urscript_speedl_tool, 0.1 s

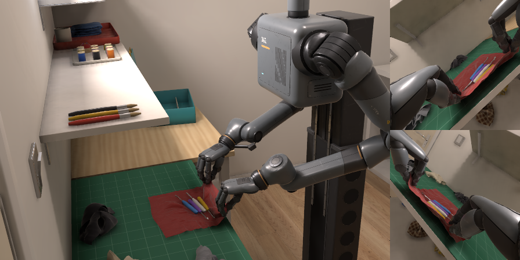R 1 749 1363, -29 93 -23, -76 -37 -53, 0, tips 16 39 124, 24 49 125, 6 49 126, -13 47 121. L 47 753 1181, -40 92 -1, 91 40 7, 0, tips 14 -39 124, 24 -49 124, 6 -48 125, -13 -48 121. Base. Camera 1581, -2 38 93, 100 6 0

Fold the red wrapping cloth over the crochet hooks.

speedl(in_tool([-0.010, 0.021, -0.010, 0.40, -0.03, 0.12]), a=5) # right
rq_move(254) # right
set_thumb([0.000, 0.000, 0.000]) # right
set_index([0.000, 0.000, 0.000]) # right
set_middle([0.000, 0.000, 0.000]) # right
set_ring([0.000, 0.000, 0.000]) # right
speedl(in_tool([-0.003, -0.020, -0.005, -0.40, 0.00, -0.01]), a=5) # left
rq_move(255) # left
set_thumb([0.000, 0.000, 0.000]) # left
set_index([0.000, 0.000, 0.000]) # left
set_middle([0.000, 0.000, 0.000]) # left
set_ring([0.000, 0.000, 0.000]) # left
set_base([0.000, 0.000, 0.00])
